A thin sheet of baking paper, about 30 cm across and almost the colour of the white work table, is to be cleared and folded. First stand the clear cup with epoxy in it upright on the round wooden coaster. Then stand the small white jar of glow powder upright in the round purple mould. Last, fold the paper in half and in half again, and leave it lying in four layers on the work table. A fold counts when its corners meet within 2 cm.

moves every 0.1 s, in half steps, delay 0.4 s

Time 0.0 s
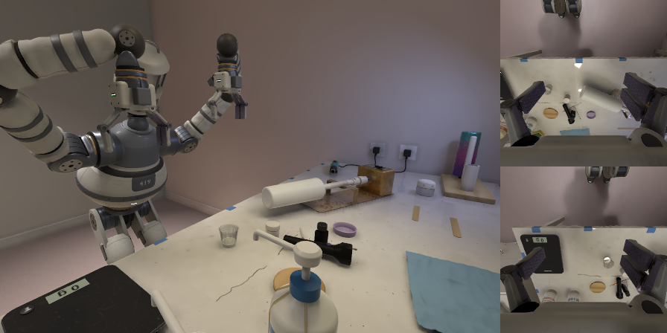C513 R432525385500600500560500580120e372491364 L480510449500600500560500580120e476483509

hold
R504504501499500498500
R511510501496498495492
R523522501492496488500
R539532503488496481485
R551544503484494476500
R560550505483492472494e514526485
R564554504482492468500e517534480
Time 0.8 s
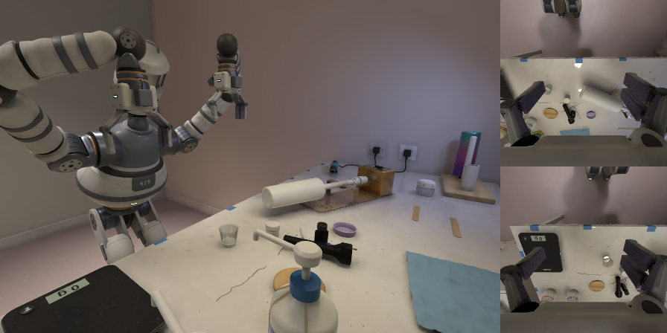C513 R434526385503600498560500580119e372491364 L480510449500600500560500580120e476483509

R564554504479494467493e516528485
R564554504479492467500
R564554506479492467494
R564554506481492466500
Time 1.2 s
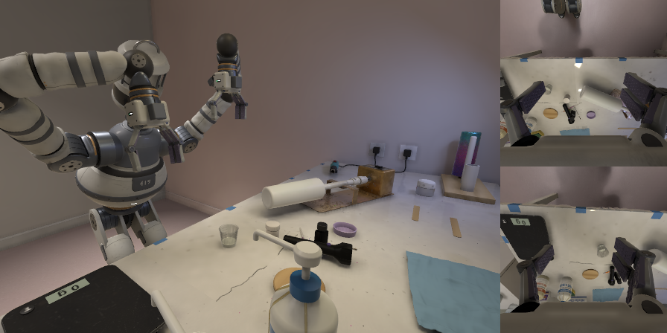C513 R445536386520597488556499583099e374493363 L480510449500600500560500580120e476483509

R564554506481492466493
R560552505481490466500e532530496
R556550504479490467500e534536494
R548552500484492474500
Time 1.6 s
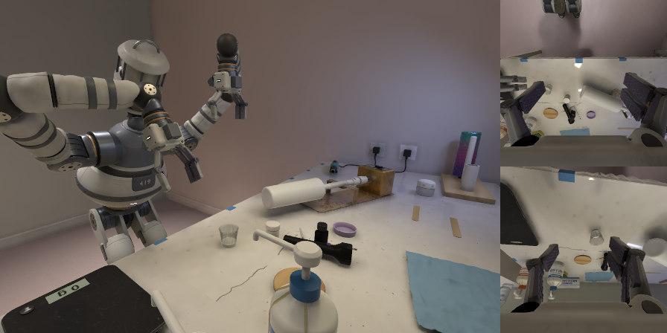C513 R458547387542588476552499586084e378498361 L480510449500600500560500580120e476483509

R546554499491496484500
R536548495498498492500
R524536495
R511520495
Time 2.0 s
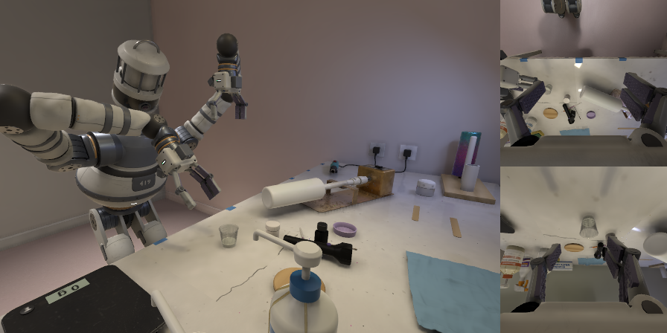C513 R470557388561572468546500589077e385503361 L480510449500600500560500580120e476483509

hold
hold
R500502500
R505506496
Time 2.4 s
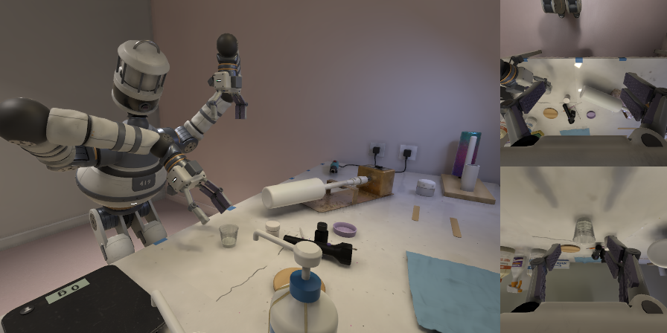C513 R476566387565569467545500589077e391509361 L480510449500600500560500580120e476483509

R511512495
R520520490
R527528486
R533534484
R531532486
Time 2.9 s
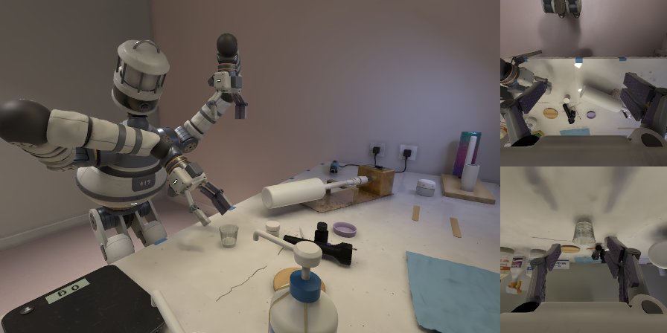C513 R476567387565568467545500589076e391510361 L480510449500600500560500580120e476483509

R524524489
R516516491
R509508495
hold
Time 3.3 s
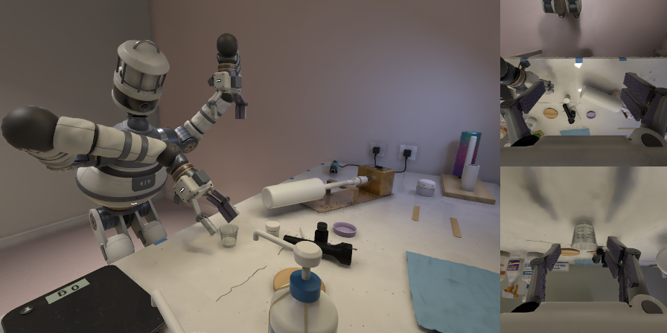C513 R482573384565569467545500589076e395513361 L480510449500600500560500580120e476483509

hold
R498500501500500500469
hold
hold
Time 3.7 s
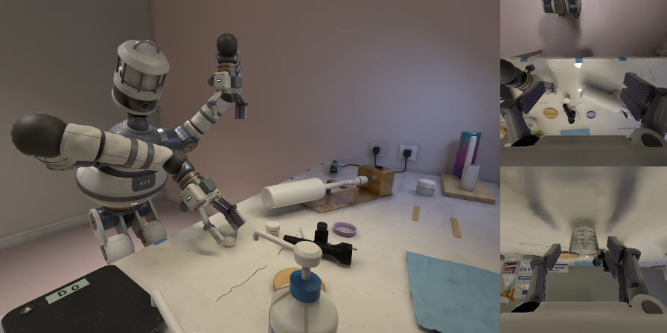C513 R486576382565568467545500589077e397516362 L480510449500600500560500580120e476483509

hold
hold
hold
hold
hold
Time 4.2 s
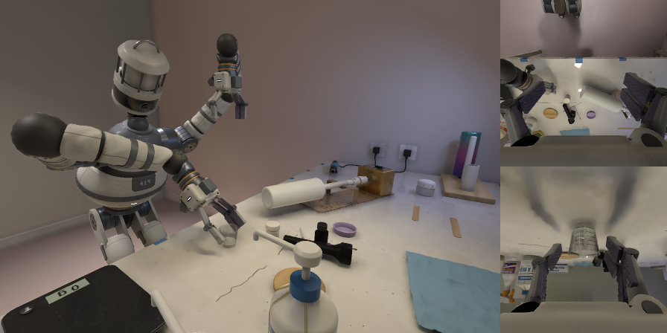C513 R485576383565568467545500589066e397516362 L480510449500600500560500580120e476483509

R503490497
R508478493
R523464478
R538456461e499490502
R557460441500498500500e508498506
R570472429e515508508
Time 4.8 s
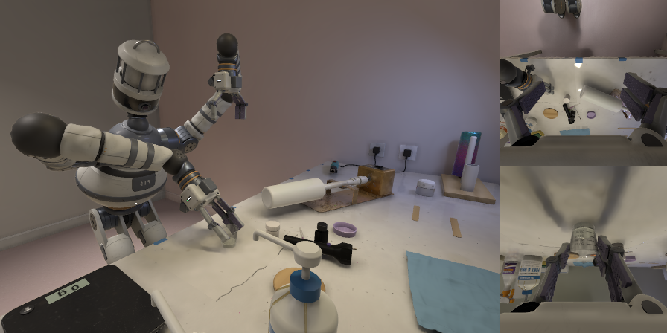C513 R486576382565568467545500589046e397516362 L480510449500600500560500580120e476483509

R577482422499498498500
R580486419499498498500
R581488417
R578490420499498498500
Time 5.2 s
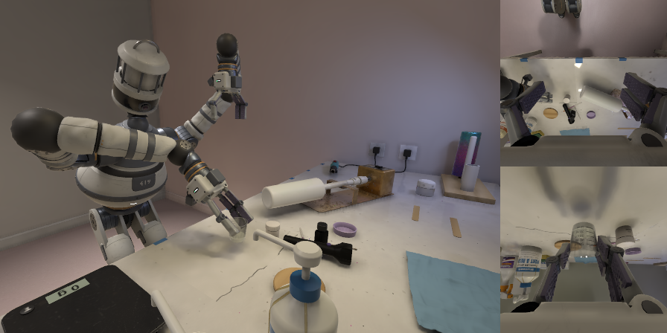C513 R493568375565569468545500589046e397513363 L480510449500600500560500580120e476483509

R572496426497496497500
R561504438
R541512456
R524516476
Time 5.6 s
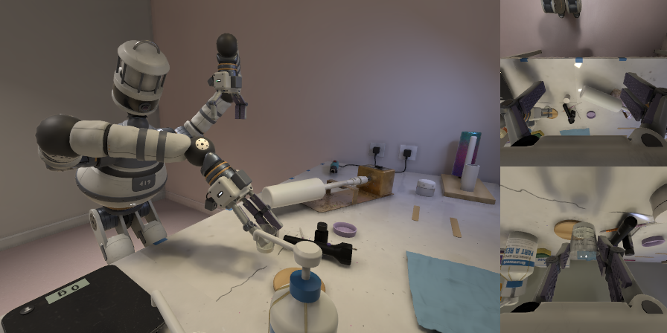C513 R509565359565569469544500590046e405517368 L480510449500600500560500580120e476483509

hold
R503506497
hold
R500502500500500500500
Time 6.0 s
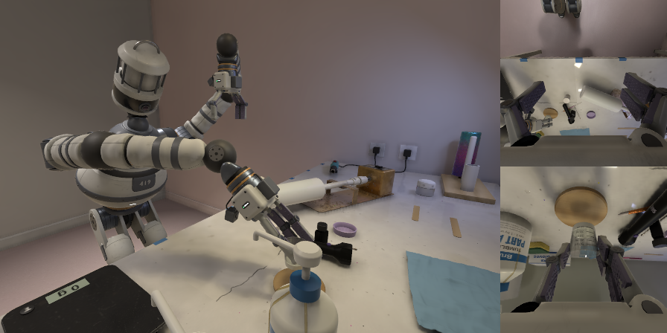C513 R521566347566569470542500591046e417526378 L480510449500600500560500580120e476483509

hold
hold
hold
R500506500
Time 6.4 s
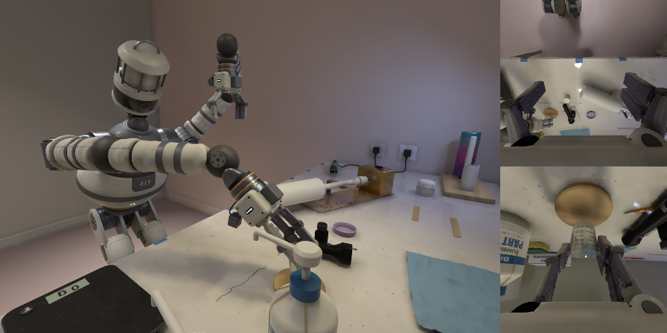C513 R523567345566568469542500591046e419528381 L480510449500600500560500580120e476483509

R500514500
R500524500
R502528499
R500528500
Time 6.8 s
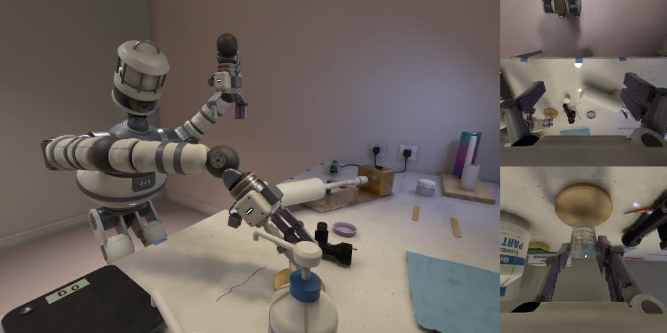C513 R523567345566568469542500591046e419528381 L480510449500600500560500580120e476483509

R500520500
R500510500
R500504500500500500516
hold
